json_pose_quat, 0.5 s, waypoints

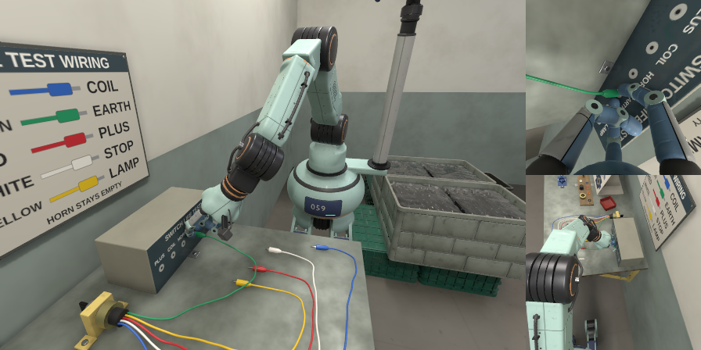R 506 -278 853, -1 -61 -79, -2 -79 61, 25, tips 0 28 101, 14 9 147, -14 9 147. Base. Camera 959 5 1204, -89 -24 -38, -26 97 -2
{"arm": {"position": [0.506, -0.278, 0.853], "rotation": [0.323, 0.946, -0.008, -0.001], "gripper": 0.025, "thumb": [0.000, 0.028, 0.101], "index": [0.014, 0.009, 0.147], "middle": [-0.014, 0.009, 0.147]}, "base": [0.000, 0.000, 0.000]}

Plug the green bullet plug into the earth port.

{"arm": {"position": [0.505, -0.250, 0.848], "gripper": 0.030, "thumb": [0.000, 0.028, 0.102], "index": [0.017, 0.010, 0.146], "middle": [-0.018, 0.010, 0.146]}}
